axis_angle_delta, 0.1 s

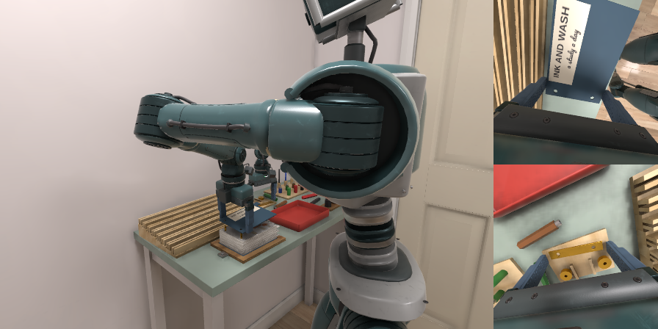R 325 -503 30, -1 -1 -100, 60 80 -1, 110. L 322 -137 92, 1 -10 -99, -87 49 -6, 104. Base. Camera 62 627 452, 27 -93 -23, -96 -28 -1

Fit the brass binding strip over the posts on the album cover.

right position: 0.0 0.0 -1.0; rotation: 0.26 -0.66 -0.71 0.7; gripper: 9.8
left position: 0.0 0.0 -0.9; rotation: -0.88 -0.43 -0.20 0.1; gripper: 9.5
base: 0.0 0.0 0.0
